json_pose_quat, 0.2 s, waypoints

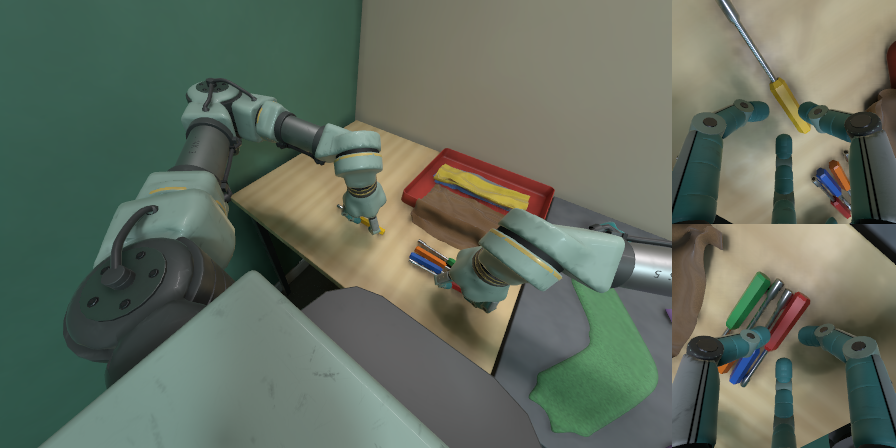R 406 -23 43, 30 2 -95, -95 -8 -30, 32, tips 0 -24 147, 21 12 146, -21 12 146. L 427 229 44, 30 0 -95, 95 0 30, 33, tips 0 24 147, 21 -12 147, -21 -12 147. Base. Camera 84 50 486, 49 41 -77, 64 -77 0
{"right": {"position": [0.406, -0.023, 0.043], "rotation": [0.110, -0.729, 0.668, -0.103], "gripper": 0.032, "thumb": [0.000, -0.024, 0.147], "index": [0.021, 0.012, 0.146], "middle": [-0.021, 0.012, 0.146]}, "left": {"position": [0.427, 0.229, 0.044], "rotation": [0.108, 0.701, 0.697, 0.105], "gripper": 0.033, "thumb": [0.000, 0.024, 0.147], "index": [0.021, -0.012, 0.147], "middle": [-0.021, -0.012, 0.147]}, "base": [0.000, 0.000, 0.000]}

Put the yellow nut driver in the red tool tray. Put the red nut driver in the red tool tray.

{"right": {"position": [0.406, -0.022, 0.039], "rotation": [0.108, -0.726, 0.671, -0.103]}, "left": {"position": [0.429, 0.230, 0.040]}}
